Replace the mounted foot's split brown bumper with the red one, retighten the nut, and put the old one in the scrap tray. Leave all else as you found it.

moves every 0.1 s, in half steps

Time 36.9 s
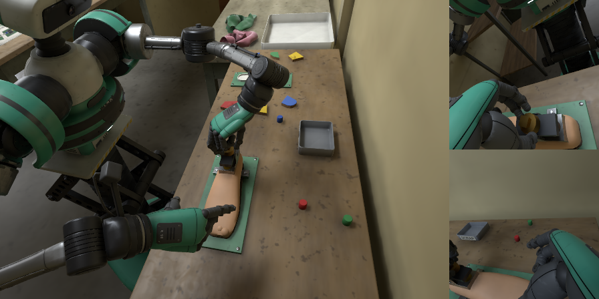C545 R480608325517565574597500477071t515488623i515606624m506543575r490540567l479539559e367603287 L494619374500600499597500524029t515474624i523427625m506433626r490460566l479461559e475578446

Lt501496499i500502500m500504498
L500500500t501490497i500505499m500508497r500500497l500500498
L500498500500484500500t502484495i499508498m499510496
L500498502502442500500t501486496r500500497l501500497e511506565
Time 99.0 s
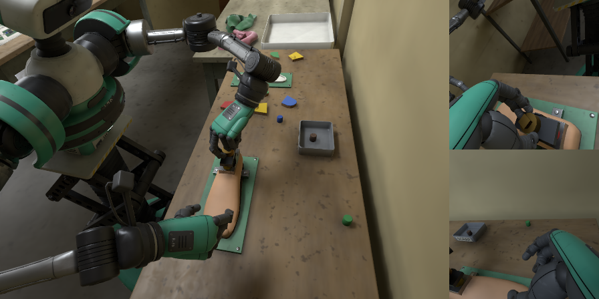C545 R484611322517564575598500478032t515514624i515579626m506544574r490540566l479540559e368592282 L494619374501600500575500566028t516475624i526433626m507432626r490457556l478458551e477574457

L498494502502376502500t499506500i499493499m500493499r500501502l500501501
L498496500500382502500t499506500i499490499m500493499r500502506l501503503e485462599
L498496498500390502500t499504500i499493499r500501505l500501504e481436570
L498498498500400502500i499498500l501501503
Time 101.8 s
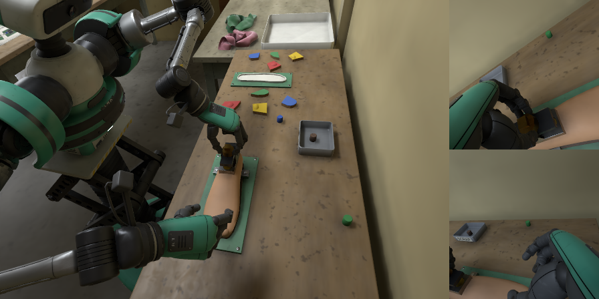C545 R484611322517564575598500478032t515514624i515579626m506544574r490540566l479540559e368592282 L493619373500600500401500515023t516472624i524436625m507434625r490460561l479460555e474555459

L502498502498622498500r500499497l500500498e496514611
L504498502498614498500
L504498502498604500500r500499498l500499498
L504498500496598500500e496528548
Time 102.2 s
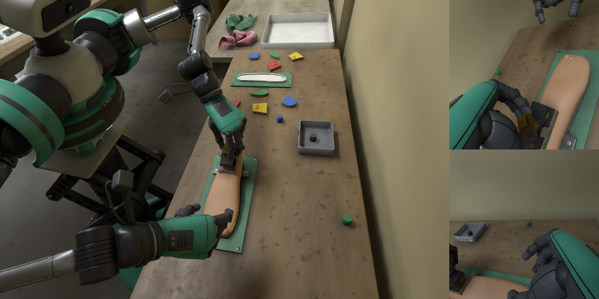C545 R484611323517564575598500478032t515514624i515579626m506544574r490540566l479540559e368591282 L493620374500600501441499581023t517472624i524435625m507434625r490459558l478460553e473559477

L504496500496594500500
L504496500496590500500t499483495r500499499l500499499
L504496500496590502500e509544489
L504496500496594502500
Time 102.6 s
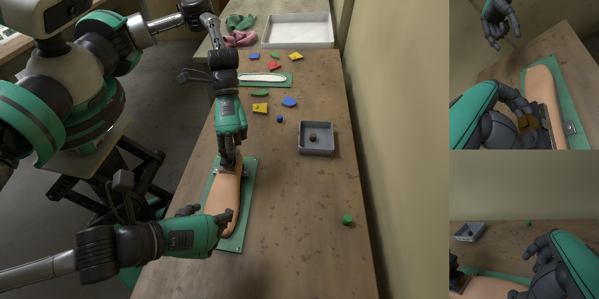C545 R484611323517564575598500478032t515514624i515579626m506544574r490540566l479540559e368592282 L493620374500600500502500600023t517472624i524435625m507434625r490458557l478459552e474566480

L504494498496600500500t498484495r500499499
L504496498496610500500e514540425
L504496498496618500500
L504496498496624502500
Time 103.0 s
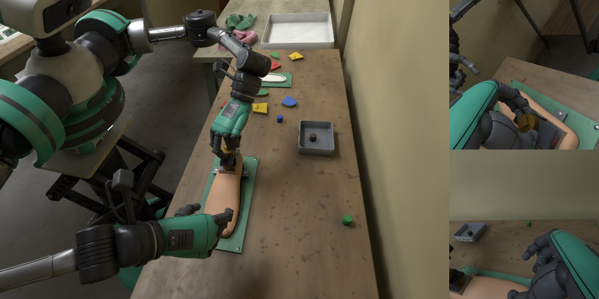C545 R484611323517564575598500478032t515514624i515579626m506544574r490540566l479540559e368591282 L493620375501600499572499569023t517472624i524435625m507433625r490458556l478458551e477574466

L504496498498620502500t498487496i499506498m499507498e496502368
L502496496498586502500t499495499i500503499m500503499
L500496496500540502500t500501500i499500500m500500499
L500494498500472502500t499502500i500499500m500499500
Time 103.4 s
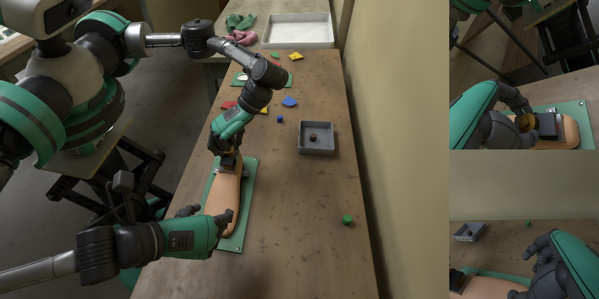C545 R484611322517564575598500478032t515514624i515579626m506544574r490540566l479540559e368592282 L494620374500600499596500528025t518473624i524433625m507432625r490458556l478458551e476575448

L500494498502412502500t499502500i500499500m500498500e509498592
L500494500504380502500t499502500i500498500m500497500
L498494502504374502500t500504500i499496500m500495500r500500501l500500501
L498496500502380504500t499506500i499493500m500494500r500500503e488470603
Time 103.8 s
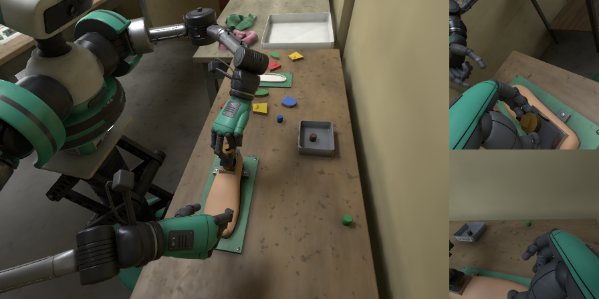C545 R484611323517564575598500478032t515514624i515579626m506544574r490540566l479540559e368592282 L494619374501600501547499588033t517477624i524429626m507428625r490458557l478458552e477574468

L496498498500388504500i500495500m500496500r500501503l501503503e484444577
L498498498500398502500t499504500r500502507l500501503
L498498498500406500500t499502500l501502504
L500500498500412500500r499500504l501502503e484430505
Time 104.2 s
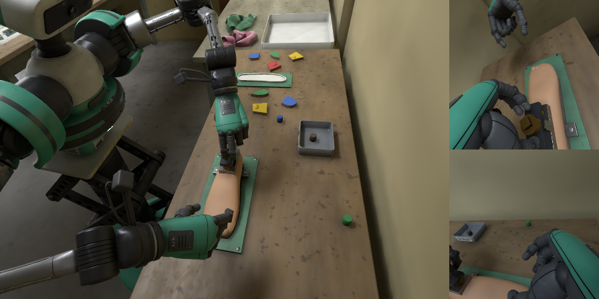C545 R484611323517564575598500478032t515514624i515579626m506544574r490540566l479540559e368592282 L493619374500600500479500598041t516481624i524425626m507425625r490460564l478461556e473562479

L500500500500412502500r500500502l501501503
Re500498500 L500500500500412502500r500500502e499480482
L502500502500410500500e512526475
L502500500500398500500l500500501
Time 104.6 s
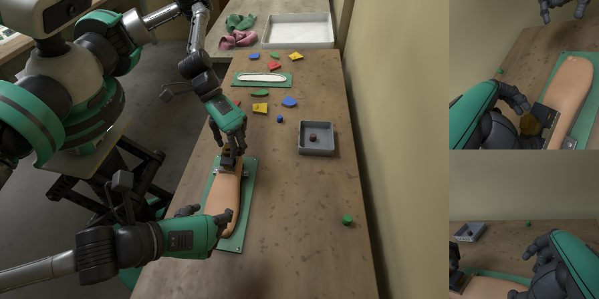C545 R484611323517564575598500478032t515514624i515579626m506544574r490540566l479540559e368591282 L493619374500600499426500567041t515481624i524425626m507425625r490460566l479461558e473556477

L502500500502384500500
L500498498502376502500
L500498498502374502500i500501500m500501500l500499501e501494386
L498502500504372502500t500495500i500506500m500505500
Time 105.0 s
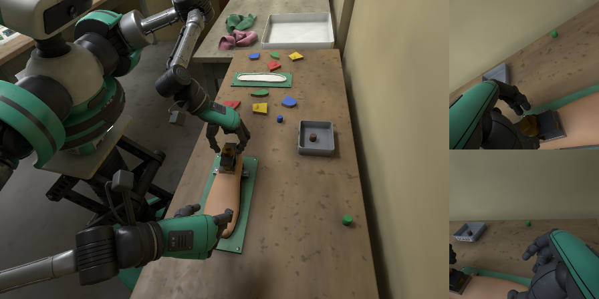C545 R484611322517564575598500478032t515514624i515579626m506544574r490540566l479540559e368592282 L494619374500600498401500488040t515481624i524426626m507426625r490460566l479461559e474555459

L498504500506372504500e487510385
L496502498504372504500i500506500m500505500e475500386
L496500498504374504500t499496500i500506500m500505500
L496500498504404502500t499496500i500506500m500505500
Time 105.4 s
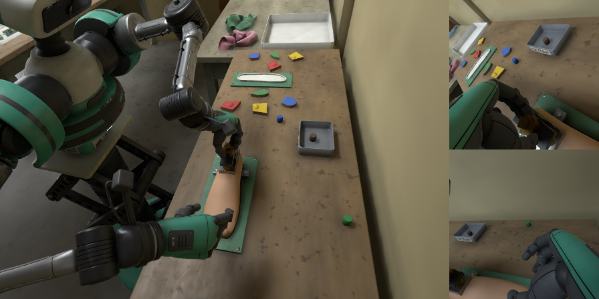C545 R484611322517564575598500478032t515514624i515579626m506544574r490540566l479540559e368591282 L494619374500600499447499415028t515475624i524434626m507432626r490460566l479461560e471557437

L498504500502454502500t500496500i500506500m500506500
L498502500500488502500t500496500i499501499m500500499
Lt500499500i499503499m500502499
Lt501492498i499505498m499505498r500500499l500500499
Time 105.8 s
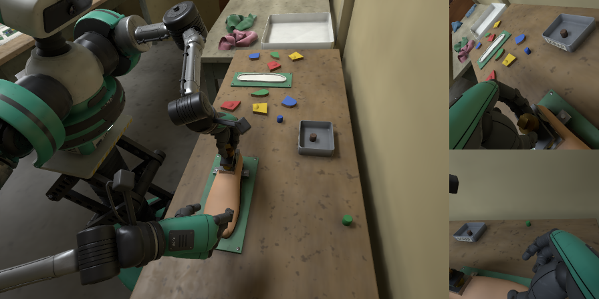C545 R484611323517564575598500478032t515514624i515579626m506544574r490540566l479540559e368591282 L494619374500600499458499409025t515474625i524435626m507432626r490460566l479461560e470560433

L498500500500532500500t502483495i498511497m499510497r500500497l500500497
L498500500498580498500t503473490i497516495m499515494l501500497e508458550
L498500502498614498500t502471489i497518495m499516494r500500497
L498498502498626498500i498517494r500500497l501499498
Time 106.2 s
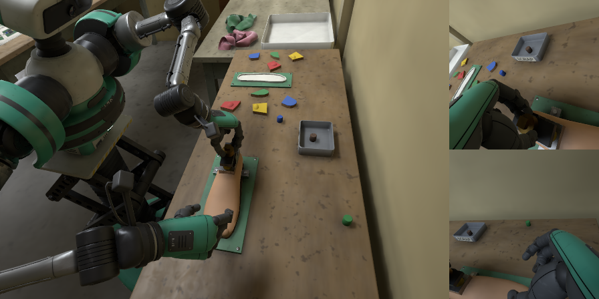C545 R484611322517564575598500478032t515514624i515579626m506544574r490540566l479540559e368591282 L494619374500600499415500447022t516472624i524436626m505435625r490460562l479461557e471554441

L500498502498626498500t501471489i498517494m500515494l500500498
L500498502498626498500r500500497l500500498e511494618
L502498502498626498500t501470488m500514494l500500498
L502498502498628500500i497515495r500499497l500499498e500520612
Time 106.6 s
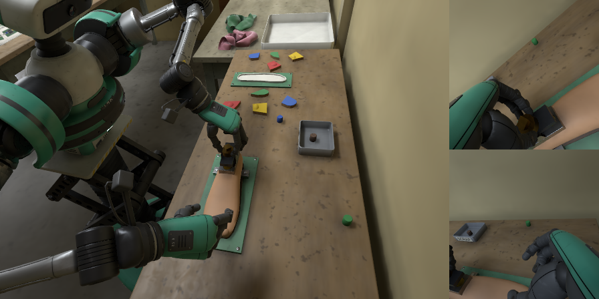C545 R484611323517564575598500478032t515514624i515579626m506544574r490540566l479540559e368591282 L493619374500600500406500534021t516472624i524437625m506435625r490460559l479460554e473553463

L502498502498620498500
L502498502496606498500r500499498l500499498e494524575
L504498502496596500500
L504498500498592500500
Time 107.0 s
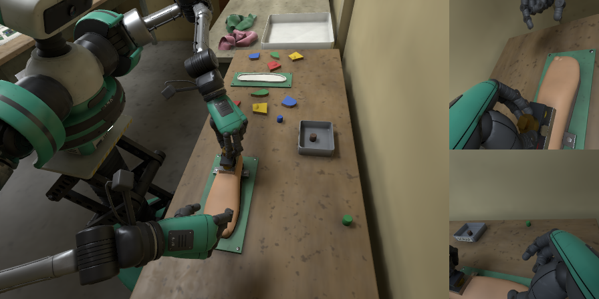C545 R484611323517564575598500478032t515514624i515579626m506544574r490540566l479540559e368591282 L493620374500600500453500588021t517472624i524436626m506435625r491459557l478459552e473558478

L504496500496590500500t499471488i498517494r499499499l500499499
L504496500496584500500e510562499
L502496500496556500500
hold
